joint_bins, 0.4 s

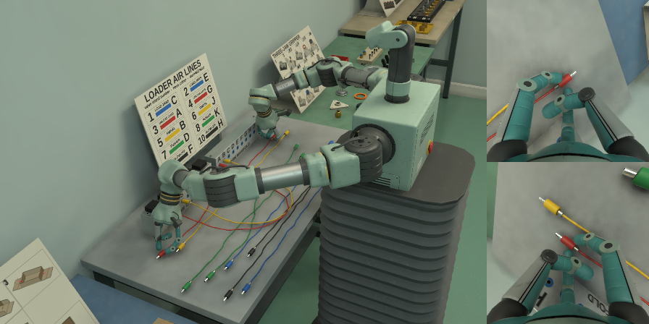R joints 82 32 -103 68 -143 106 97, 596 -349 21, -1 -42 -91, 0 91 -42, 29, tips 0 29 103, 17 9 146, -17 9 147. L joints 84 40 -105 70 -141 99 90, 592 425 28, 4 42 -91, 8 90 42, 29, tips 0 -29 102, 17 -10 146, -17 -9 146. Torso joints 392. Base. Camera -312 1406 1160, 43 -72 -54, -87 -49 -5

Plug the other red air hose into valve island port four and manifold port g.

128 128 128 128 128 128 128 52 128 128 128 128 128 128 128 128 128 127 128 128 127 128 127 128 51 128 128 128 128 128 128 128 128 128 128 128 128 128
